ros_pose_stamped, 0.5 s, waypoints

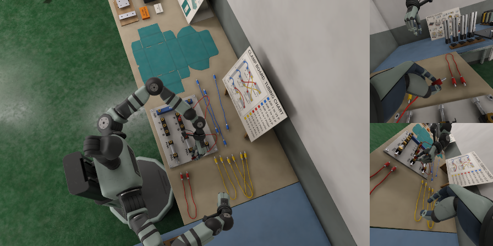R 462 -315 987, 0 1 -100, 44 90 1, 13, tips 13 22 105, 13 58 106, 5 36 63, -8 34 55. L 426 -53 908, -53 -22 -82, -28 96 -7, 4, tips 13 -28 104, 13 -50 105, 6 -37 54, -9 -36 48. Base. Camera 316 -379 2408, 8 33 -94, 94 -34 -4
right_pose: {position: {x: 0.4619, y: -0.3149, z: 0.9866}, orientation: {x: -0.226, y: -0.974, z: -0.004, w: 0.001}}
right_gripper: {position: 0.0125}
right_thumb: {thumb_x: 0.0127, thumb_y: 0.0219, thumb_z: 0.1048}
right_index: {index_x: 0.0131, index_y: 0.0579, index_z: 0.1056}
right_middle: {middle_x: 0.0052, middle_y: 0.0362, middle_z: 0.0626}
right_ring: {ring_x: -0.0084, ring_y: 0.0340, ring_z: 0.0554}
left_pose: {position: {x: 0.4261, y: -0.0526, z: 0.9082}, orientation: {x: 0.125, y: -0.946, z: 0.077, w: 0.290}}
left_gripper: {position: 0.0037}
left_thumb: {thumb_x: 0.0131, thumb_y: -0.0275, thumb_z: 0.1041}
left_index: {index_x: 0.0131, index_y: -0.0504, index_z: 0.1050}
left_middle: {middle_x: 0.0058, middle_y: -0.0372, middle_z: 0.0538}
left_ring: {ring_x: -0.0085, ring_y: -0.0357, ring_z: 0.0475}
base: {forward: 0.0000, left: 0.0000, turn_left: 0.000}

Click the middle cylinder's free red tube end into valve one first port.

right_gripper: {position: 0.0128}
right_thumb: {thumb_x: 0.0126, thumb_y: 0.0218, thumb_z: 0.1048}
right_index: {index_x: 0.0130, index_y: 0.0575, index_z: 0.1055}
right_middle: {middle_x: 0.0052, middle_y: 0.0362, middle_z: 0.0627}
right_ring: {ring_x: -0.0084, ring_y: 0.0340, ring_z: 0.0555}
left_pose: {position: {x: 0.4602, y: 0.0329, z: 0.9594}, orientation: {x: -0.020, y: -0.996, z: 0.091, w: 0.013}}
left_gripper: {position: 0.0000}
left_thumb: {thumb_x: 0.0145, thumb_y: -0.0361, thumb_z: 0.1014}
left_index: {index_x: 0.0147, index_y: -0.0419, index_z: 0.1020}
left_middle: {middle_x: 0.0058, middle_y: -0.0381, middle_z: 0.0529}
left_ring: {ring_x: -0.0085, ring_y: -0.0354, ring_z: 0.0473}
base: {forward: -0.0001, left: 0.0000, turn_left: 0.000}
